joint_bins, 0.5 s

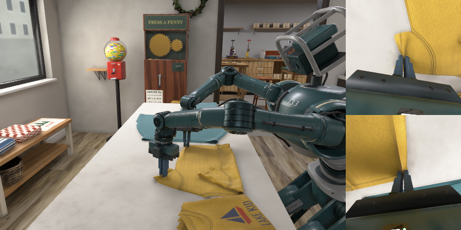R joints 110 32 -123 90 -72 68 -41, 511 -176 815, 2 0 -100, 100 1 2, 5. L joints 102 17 -117 64 -69 74 -80, 582 126 818, 2 0 -100, -86 52 -1, 5. Torso joints 266. Base. Camera 458 1001 1296, 10 -96 -27, -99 -10 0

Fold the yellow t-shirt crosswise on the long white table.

141 134 122 149 116 117 144 16 144 143 130 158 125 121 153 16 128 128 128 128
